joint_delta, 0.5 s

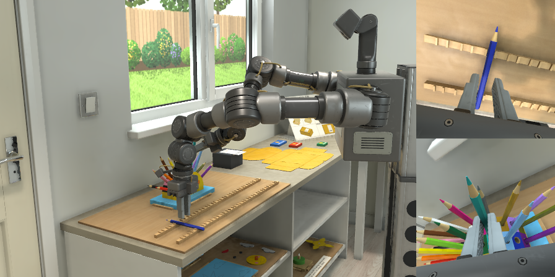R joints 106 -7 -128 90 -75 -42 46, 682 -74 197, 86 -20 -47, -37 -88 -29, 9. L joints 95 20 -121 62 -65 18 -68, 643 273 65, 0 0 -100, -39 -92 0, 22. Torso joints 671. Base. Camera 284 1664 614, 19 -96 -20, -98 -19 -2

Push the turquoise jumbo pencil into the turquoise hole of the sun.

R486494495484508496493491 L499499499498501500499500 B500500500
